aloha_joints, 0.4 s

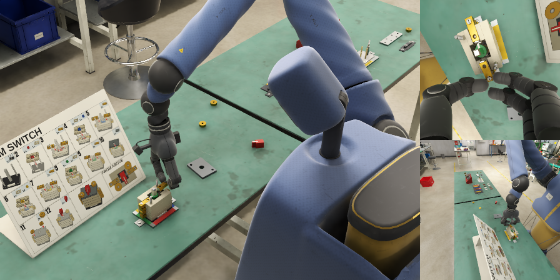R joints 132 12 -124 123 -46 31 -142, 537 41 77, -15 -1 -99, 93 -33 -14, 2, tips 0 -14 159, 15 14 161, -15 7 158. Torso joints 559. Base. Camera -477 835 1236, 57 -54 -62, -69 -73 0
[2.305, 0.204, -2.160, 2.150, -0.807, 0.538, -2.482, 0.01, 0.000, -0.014, 0.159, 0.015, 0.014, 0.161, -0.015, 0.007, 0.158, 0.559, 0.000, 0.000, 0.000]

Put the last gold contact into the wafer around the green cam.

[2.293, 0.211, -2.159, 2.157, -0.807, 0.523, -2.438, 0.00, 0.000, -0.011, 0.157, 0.015, 0.009, 0.158, -0.015, 0.008, 0.159, 0.559, 0.000, 0.000, 0.000]
